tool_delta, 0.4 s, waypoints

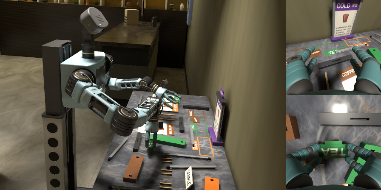R 80 743 1345, 0 100 0, 9 0 100, 57, tips 19 -36 119, 19 37 119, -19 36 119, -19 -37 119. L 232 641 1688, 84 40 -36, -39 0 -92, 92, tips 19 54 131, 19 -54 131, -19 -53 132, -19 54 131. Base. Camera 782, 2 34 94, 100 -5 0

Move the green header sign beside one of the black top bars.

R499499519499499501485t500507499i500488498m500487498r500512498 L500500500500500500499t500499500i500500500m500500500r500500500
